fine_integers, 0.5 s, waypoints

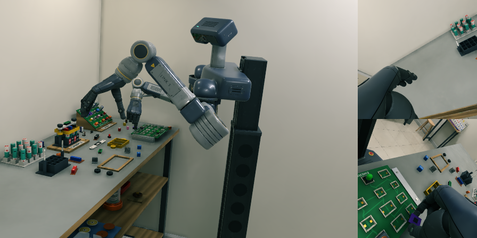R 408 -386 52, 7 1 -100, -13 99 0, 5, tips 15 32 124, 16 60 125, 7 45 63, -10 42 56, -22 42 51. L 394 427 330, 0 0 -100, -100 0 0, 96, tips 15 12 123, 21 -106 124, 4 -106 125, -13 -107 122, -28 -104 102. Base. Camera 133 1589 650, 2 -97 -26, -100 -5 9
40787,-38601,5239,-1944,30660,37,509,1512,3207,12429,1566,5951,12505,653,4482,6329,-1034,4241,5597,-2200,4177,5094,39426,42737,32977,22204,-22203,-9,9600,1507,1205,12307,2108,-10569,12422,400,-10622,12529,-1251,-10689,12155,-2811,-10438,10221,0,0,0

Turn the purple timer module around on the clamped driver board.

38102,-39160,5281,-12659,28503,227,0,1604,4336,12130,1733,5076,12222,648,4481,6316,-1068,4269,5555,-2167,4196,5108,39434,42774,32969,22207,-22203,0,9600,1507,1205,12307,2108,-10569,12422,400,-10622,12529,-1251,-10689,12155,-2811,-10438,10221,9,2,2
